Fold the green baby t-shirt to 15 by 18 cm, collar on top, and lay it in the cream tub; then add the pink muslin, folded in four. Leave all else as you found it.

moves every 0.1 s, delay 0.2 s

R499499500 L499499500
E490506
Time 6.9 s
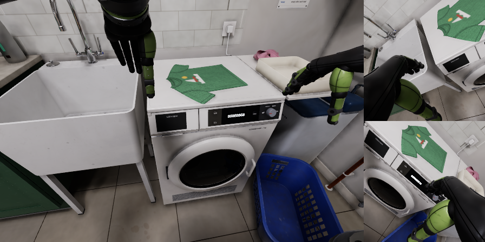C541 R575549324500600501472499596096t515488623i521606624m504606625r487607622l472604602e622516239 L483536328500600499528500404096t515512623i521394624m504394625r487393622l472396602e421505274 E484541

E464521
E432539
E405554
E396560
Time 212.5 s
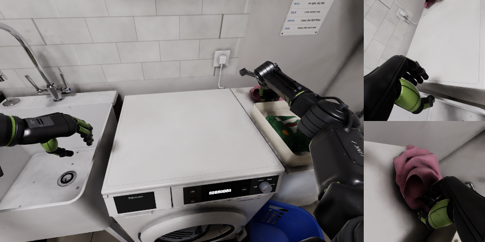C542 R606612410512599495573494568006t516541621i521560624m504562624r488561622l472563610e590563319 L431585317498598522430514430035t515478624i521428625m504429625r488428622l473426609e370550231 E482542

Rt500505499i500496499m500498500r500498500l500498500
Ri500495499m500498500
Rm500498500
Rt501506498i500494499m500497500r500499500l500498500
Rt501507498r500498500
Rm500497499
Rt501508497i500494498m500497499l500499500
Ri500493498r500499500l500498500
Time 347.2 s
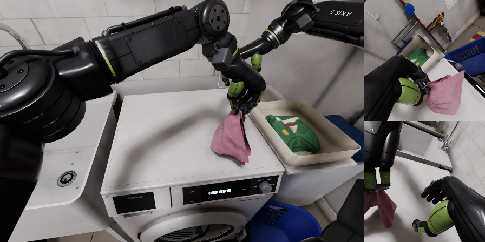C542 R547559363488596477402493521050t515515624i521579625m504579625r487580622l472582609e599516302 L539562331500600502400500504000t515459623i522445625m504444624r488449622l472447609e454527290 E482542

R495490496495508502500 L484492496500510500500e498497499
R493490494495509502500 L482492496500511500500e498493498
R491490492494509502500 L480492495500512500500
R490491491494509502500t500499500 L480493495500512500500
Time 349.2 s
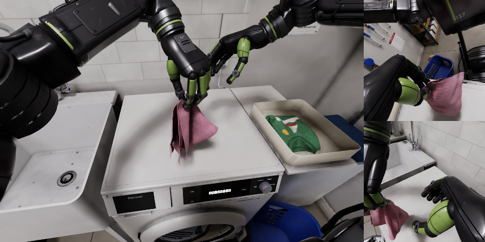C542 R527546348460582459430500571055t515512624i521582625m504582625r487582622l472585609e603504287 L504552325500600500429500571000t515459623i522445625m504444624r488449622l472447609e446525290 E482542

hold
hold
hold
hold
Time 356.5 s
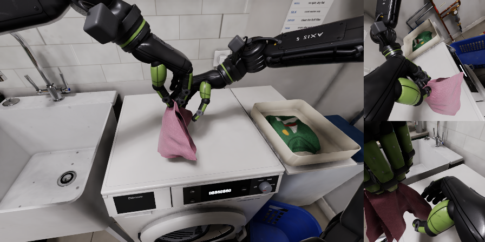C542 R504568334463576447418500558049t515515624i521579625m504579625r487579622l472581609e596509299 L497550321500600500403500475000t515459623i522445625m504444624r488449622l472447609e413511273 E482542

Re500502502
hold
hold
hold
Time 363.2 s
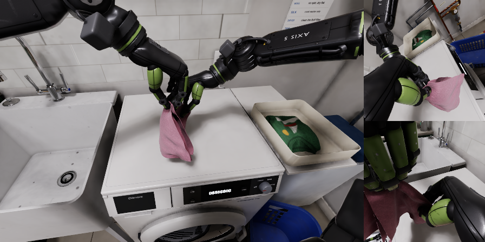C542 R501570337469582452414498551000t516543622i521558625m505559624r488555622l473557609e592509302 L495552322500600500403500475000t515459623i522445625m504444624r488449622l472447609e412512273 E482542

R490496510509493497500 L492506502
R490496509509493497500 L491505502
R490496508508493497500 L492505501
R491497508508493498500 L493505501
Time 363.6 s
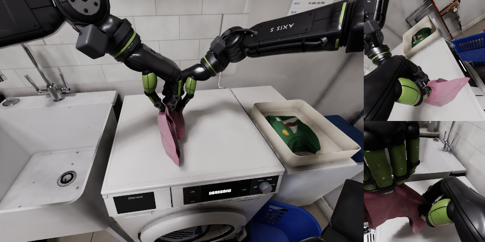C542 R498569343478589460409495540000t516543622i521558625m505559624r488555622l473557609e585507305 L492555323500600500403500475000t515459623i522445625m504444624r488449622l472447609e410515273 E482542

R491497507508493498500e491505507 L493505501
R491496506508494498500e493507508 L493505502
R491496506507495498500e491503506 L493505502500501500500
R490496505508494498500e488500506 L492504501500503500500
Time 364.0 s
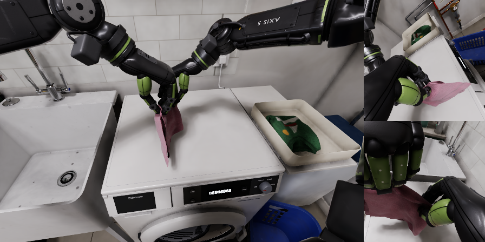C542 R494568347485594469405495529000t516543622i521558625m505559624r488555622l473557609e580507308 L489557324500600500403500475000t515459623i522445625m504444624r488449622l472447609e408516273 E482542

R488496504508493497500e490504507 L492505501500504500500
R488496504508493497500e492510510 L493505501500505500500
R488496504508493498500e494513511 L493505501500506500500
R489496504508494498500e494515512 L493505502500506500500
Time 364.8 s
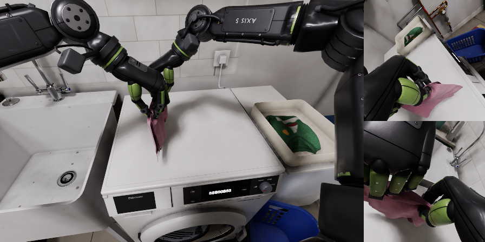C542 R485566352496599490400497509000t516543622i521558625m505559624r488555622l473557609e574514315 L483563327500600500401500490000t515459623i522445625m504444624r488450621l472447609e405523275 E482542

R492497501505497499500e495524512 L496503500500506500500
R495498501503498499500e495518509 L496503500500505500500
R498498500502498500500e496509505 L497501499500503500500
R499498498501499500500e498503502
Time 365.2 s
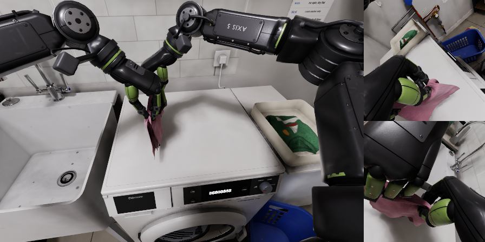C542 R481565354499600498400499503000t516543622i521558625m505559624r488555622l473557609e572524320 L481565328500600500400500498000t515459623i522445625m504444624r488450621l472447609e406526276 E482542

L500499498500501500500
L500499499
hold
hold
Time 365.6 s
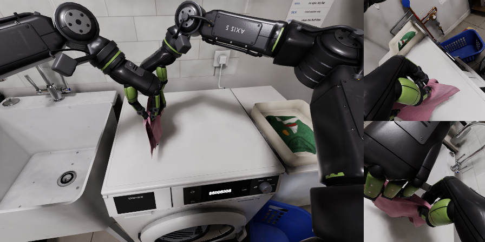C542 R481565354499600499400499501000t516543622i521558625m505559624r488555622l473557609e571526322 L480565328500600500400500501000t515459623i522445625m504444624r488450621l472447609e406527277 E482542

hold
hold
hold
hold
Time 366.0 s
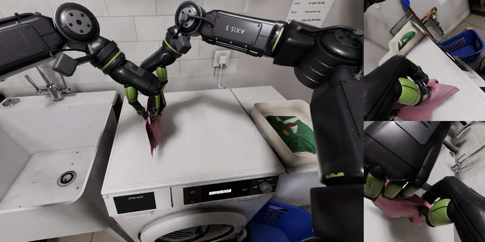C542 R481565354499600499400499501000t516543622i521558625m505559624r488555622l473557609e571526321 L480565328500600500400500501000t515459623i522445625m504444624r488450621l472447609e406527277 E482542

hold
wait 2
R502501499 L502501498
R505504499 L505504498
R508506499500500501500e507498497 L508506499500500501500
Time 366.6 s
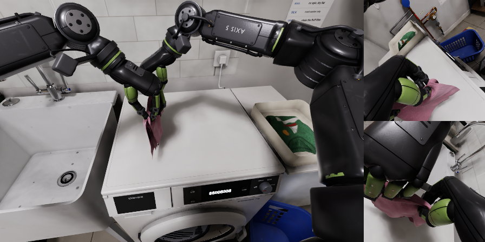C542 R481565354499600499400499501000t516543622i521558625m505559624r488555622l473557609e571526321 L480565328500600500400500501000t515459623i522445625m504444624r488450621l472447609e406527277 E482542

R509507499e509497496 L510507499
R511507499e509498496 L511508498500500501500
R512508499500500501500e510498496 L511510498e507499504
R512509499e511497495 L512510499500500501500
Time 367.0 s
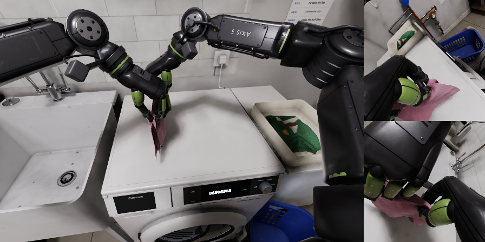C542 R485568354498600499400498501000t516543622i521558625m505559624r488555622l473557609e574525320 L484568328499600500400499501000t515459623i522445625m504444624r488450621l472447609e407527278 E482542

R512509498500500501500e511497495 L513509499
R512509498500500501500e510497495 L512510498500500501500
R512509499500500501500e510497494 L512509498
R512508499500500501500e508497495 L512508498501500501500
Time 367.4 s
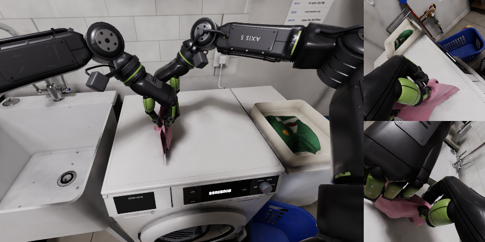C542 R490573354497600499400497501000t516543622i521558625m505559624r488555622l473557609e580524318 L489573328497600500400497501000t515459623i522445625m504444624r488450621l472447609e411527280 E482542

R513508499500500501500e509498495 L512508499
R513507499500500501500e510501496 L513507499500500501500
R513507498500500501500e510502496 L513508499
R513507498500500501500e510501495 L513508498500500501500
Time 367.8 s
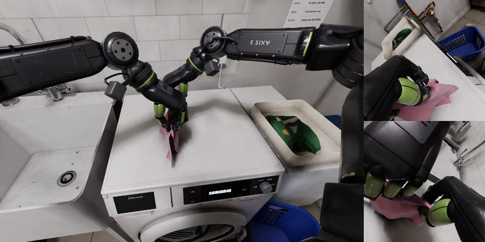C542 R496577354495600499400495501000t516543622i521558625m505559624r488555622l473557609e584523316 L495577328496600500400496501000t515459623i522445625m504444624r488450621l472447609e415528283 E482542

R513508498500500501500e510502495 L513508498
R514508499500500501500e510501495 L514508498500500501500
R514507499500500501500e509500495 L514508499500500502500
R514507499500500501500e510503495 L514508499
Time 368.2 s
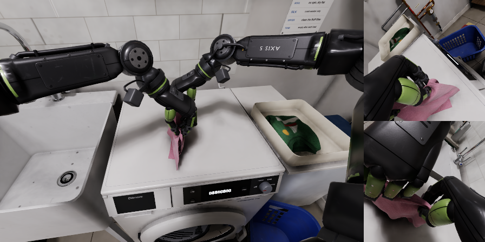C542 R502581354493600499400493502000t516543622i521558625m505559624r488555622l473557609e589523313 L501581328494600500400494501000t515459623i522445625m504444624r488450621l472447609e419528285 E482542

R514508498500500501500e510503495 L514508498500500501500
R514508499500500501500e509502495 L514508498
R514508499500500501500e510504495 L514508499501500501500
R514509498500500501500e511507495 L514508499
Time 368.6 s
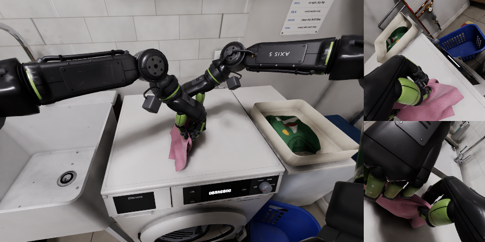C542 R508585354491600499400491502000t516543622i521558625m505559624r488555622l473557609e593524311 L508585327492600499400492501000t515459623i522445625m504444624r488450621l472447609e425529288 E482542

R515509498500500501500e510505495 L515508498500500501500e514510506
R515508499500500501500e509503494 L515509498500500502500e514515507
R514508499500500501500e509505495 L515509499e514516507
R515509499500500501500e511508495 L515509499500500501500e514517506
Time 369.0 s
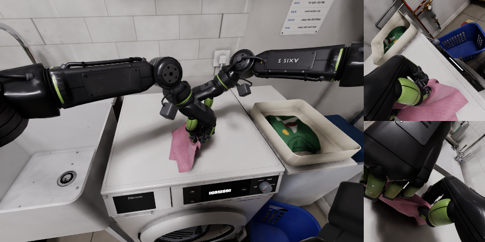C542 R515589354489599499401489502000t516543622i521558625m505559624r488555622l473557609e598526308 L514589328490599500401490501000t515459623i522445625m504444624r488450621l472447609e431531290 E482542

R515509498500500501500e511509495 L515509499e515517506
R515509498500500501500e509507495 L514510498500500501500e515517505
R514509499500500501500e507504495 L514509498e516512504
R513509499500500501500e507505496 L514509499501500501500e516508502
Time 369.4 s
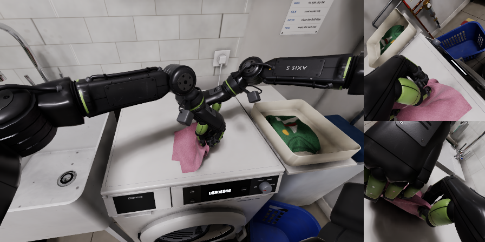C542 R522593354487599499401487502000t516543622i521558625m505559624r488555622l473557609e602529306 L521594328488599500401488501000t515459623i522445625m504444624r488450621l472447609e437538293 E482542

R513508499500500501500e508507496 L513509499501500502500e517510502
R513509499500500501500e508508496 L512509499e516514502
R513510498e506505496 L512510499500500501500e515513502
R513510498500500501500e505503496 L512510499
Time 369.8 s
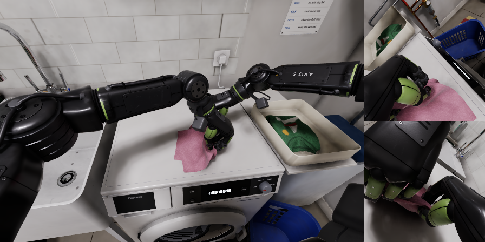C542 R528598354485599499401486502000t516543622i521558625m505559624r488555622l473557609e605531304 L527598328486599500401486501000t515459623i522445625m504444624r488450621l472447609e443543294 E482542

R512509499 L513510498500500501500
R512509499501500501500 L512510498
R512510498 L512509498
R511509498500500501500e503503498 L511509499500500501500
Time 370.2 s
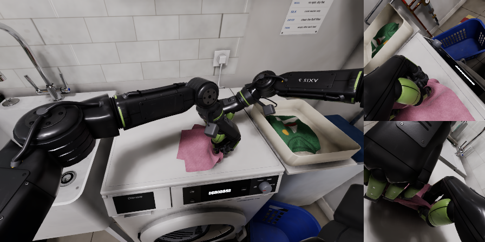C542 R534603354484599499401484502000t516543622i521558625m505559624r488555622l473557609e608533302 L533603327484599500401484501000t515459623i522445625m504444624r488450621l472447609e450547294 E482542

R509507499e501500499 L509508499
R506505499 L506506499e509510499
R504504499500500500500 L504504498501500500500e507511500
Le505505500
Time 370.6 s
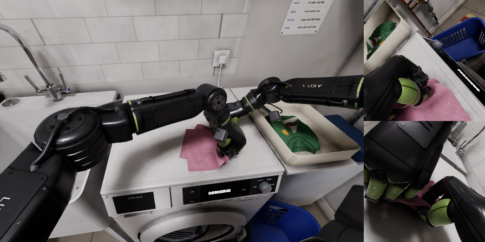C542 R538607354482598499402482502000t516543622i521558625m505559624r488555622l473557609e610535300 L537608328483599500401483501000t515459623i522445625m504444624r488450621l472447609e456550294 E482542

hold
hold
hold
R500499499 L500499499
R501499499 L500499499500500499500t501494498i499504498m501501500r499497501l500498500
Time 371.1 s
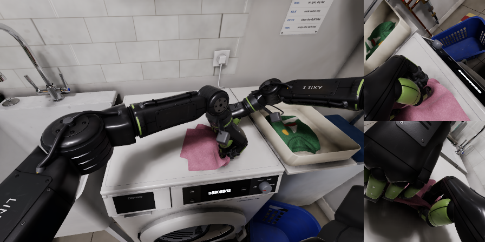C542 R539608354482598499402482502000t516543622i521558625m505559624r488555622l473557609e610536300 L538608327483599500401483501000t515459623i522445625m504444624r488450621l472447609e457552294 E482542

R501498498t500502499i500496499m500498500r500501500l500501500 L501499498500500498500t500502500i499499499m501498500r499493501l500494500
R502498498t499494501i500501500m500502500r500506500l500506500 L501498499500500498500t500509501i500493500m500494501r500492499l500490500
R503498499t499488503i500505501m499504501r500508500l500507500 L502498499500500497500t500511502i500492501m500493501r500491499
R503498499t499486503i500508501m499507501r500509500l500508500 L503498499500500497500t500510502i500492501m500494501r500490500l500492500
R503499499r500506500l500506500 L503498499500500497500t500506500i500495500m500495500r500491501l501494500
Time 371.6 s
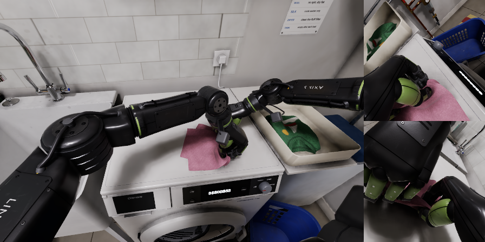C542 R540608354482598499402482502002t516542622i521558625m505559625r488557622l473559609e611536300 L539608328485599500401485501004t515462623i521443625m504441625r487444621l472441609e456553294 E482542

R504499498t500494500i500504500m500504500r500505500l500505500 L503498498500500496500t500505500i500496500m500496500r500494501l501494500
R505498498t500495500i500504500m500504500r500504500l500505500 L503499498500500496500t500504500i500496500m500496500r500495500l500495500
R504497499i500504500r500504500l500504500 L503499499500500496500t500505500i500495500m500496500r500496500l500495500
R504498499t500495500i500505500m500505500r500504500l500505500 L504498499500500496500t500505500i500495500m500496500r500496500l500496500
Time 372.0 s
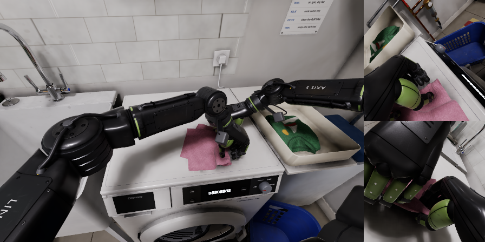C542 R542608354482598499402482502023t515528625i521566625m504566625r488566622l472568609e611536299 L541608327490599500401490501023t515472624i521434625m504434625r487433622l473432609e456555294 E482542

R505498499t500496500i500504500m500504500r500504500l500504500 L504498499500500496500t500505500i500496500m500496500r500496500l500496500
R506497499t500496500i500503500m500504500r500503500l500504500 L505497498500500495500i500497500m500497500l500497500
R508496498t500497500i500503500m500503500r500503500l500503500 L506496498500500494500t500503500i500497500m500497500r500497500l500497500
R509495498 L507495499500500494500
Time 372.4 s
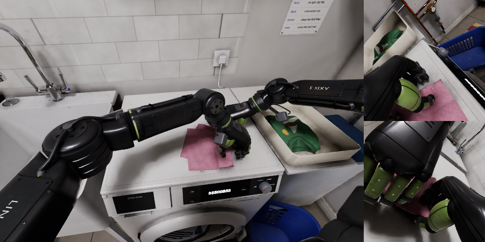C542 R544607354482598499402482502034t515523625i521571625m504571625r487572622l472574609e612536298 L543608328496600500400496501034t515478624i521428625m504429626r487428622l473426609e455556294 E482542

R509494499t500497500i500503500m500503500r500503500l500503500 L507494499501500494500t500503500i500498500m500497500r500497500l500497500
R509493499l500502500 L506493498500500495500l500498500
R508492498 L503492499500500496500i500499500
R507489499 L500489499
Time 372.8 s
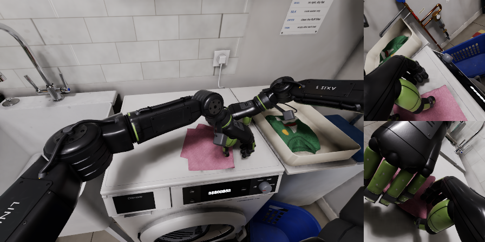C542 R548606354482598499402482502040t515520625i521575625m504575625r487575622l472577609e614537296 L547606327505600500400505501040t515481624i521425625m504426626r487425622l472423609e454559294 E482542

R505486499 L497486498
R504482498 L495482498
R503479498 L492479499
R503477498 L490477499e492482501
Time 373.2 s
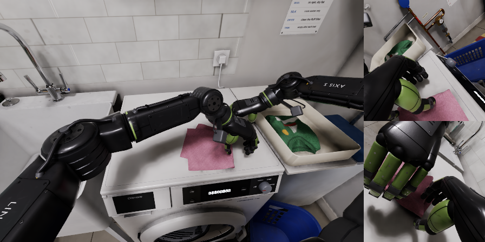C542 R551602354482598499402482502043t515518625i521576625m504576625r487576622l472578609e616537293 L547602327508600500400508501043t515482624i521425625m504424626r487424622l472422609e453558294 E482542

R503477499e501498498 L489477499e492477500
R503479499 L488479499e490482499
R503482499 L487483497e489490499
R503484500 L483485496500498500500e484492499
